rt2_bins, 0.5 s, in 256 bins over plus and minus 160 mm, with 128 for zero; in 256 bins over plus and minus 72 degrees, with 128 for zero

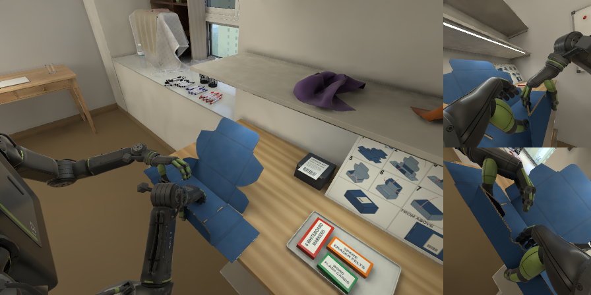R 448 -46 887, 3 -3 -100, 89 46 1, 69, tips 15 5 125, 19 88 125, 3 89 125, -13 82 121, -27 85 109. L 467 53 930, -4 -82 -57, -60 47 -64, 60, tips 15 -10 124, 21 -85 125, 4 -85 125, -13 -86 122, -27 -87 109. Base. Camera 230 -463 1518, 53 59 -61, 75 -66 1

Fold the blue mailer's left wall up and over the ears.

0 127 128 128 128 128 128 78 128 128 128 128 128 128 128 128 128 128 128 128 128 128 128 119 182 143 117 115 167 91 128 129 128 128 128 128 128 128 128 128 128 128 128 128 128 128 128 128
